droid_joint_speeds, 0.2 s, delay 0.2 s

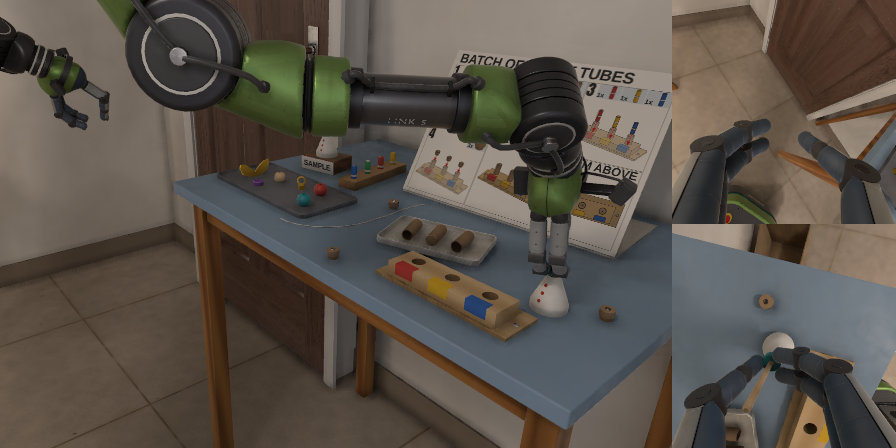R joints 58 23 65 40 -62 107, 451 -694 862, 10 -12 -99, -99 -2 -10, 11, tips 0 -30 148, 12 -3 139, -12 -3 139. L joints 18 -11 106 52 -57 81, 542 283 910, 57 11 -81, 51 -82 25, 30, tips 0 24 146, 12 -23 146, -12 -23 147. Torso joints 712. Base. Camera -231 -778 1185, 79 46 -39, 51 -86 2

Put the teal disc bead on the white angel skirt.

[0.00, 0.00, 0.00, 0.00, 0.00, 0.00, 1.00, 0.000, 0.000, 0.000, 0.000, 0.007, 0.002, 0.000, 0.009, 0.004, 0.00, 0.00, 0.00, 0.00, 0.00, 0.00, 0.76, 0.000, 0.000, 0.000, 0.000, 0.000, 0.000, 0.000, 0.000, 0.000, 0.000, 0.000, 0.000, 0.00]
